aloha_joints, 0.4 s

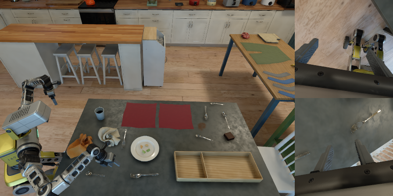R joints 127 70 -113 93 -98 82 -31, 504 -455 143, 41 -21 -89, 69 -57 45, 50. L joints 143 73 -100 122 127 -115 56, 271 300 214, 0 0 -100, 0 -100 0, 110. Torso joints 214. Base. Camera 436 -1020 1210, 36 64 -68, 87 -49 -1
[2.497, 1.282, -1.744, 2.131, 2.211, -2.015, 0.975, 1.00, 2.210, 1.230, -1.980, 1.628, -1.710, 1.431, -0.539, 0.45, 0.214, 0.000, 0.000, 0.000]

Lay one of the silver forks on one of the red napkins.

[2.496, 1.282, -1.744, 2.132, 2.210, -2.015, 0.975, 1.00, 2.162, 1.195, -2.028, 1.538, -1.760, 1.281, -0.269, 0.45, 0.214, 0.000, 0.000, 0.000]
